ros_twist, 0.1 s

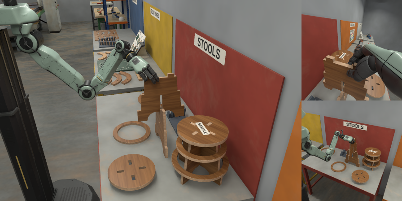R 739 -124 442, 57 -7 -82, 15 -97 19, 9, tips 20 41 148, 31 71 149, 9 69 149, -14 52 67. Base. Camera 636 -1380 976, 6 88 -46, 100 -7 -2

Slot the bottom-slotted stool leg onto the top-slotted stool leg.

twist: {linear: {x: 0.005, y: 0.000, z: -0.108}, angular: {x: 0.00, y: 0.00, z: 0.00}}
gripper: {position: 0.000}
thumb: {thumb_x: 0.000, thumb_y: 0.000, thumb_z: 0.000}
index: {index_x: 0.000, index_y: 0.000, index_z: 0.000}
middle: {middle_x: 0.000, middle_y: 0.000, middle_z: 0.000}
ring: {ring_x: 0.000, ring_y: 0.000, ring_z: 0.000}
cmd_vel: {linear: {x: 0.000, y: 0.000}, angular: {z: 0.00}}
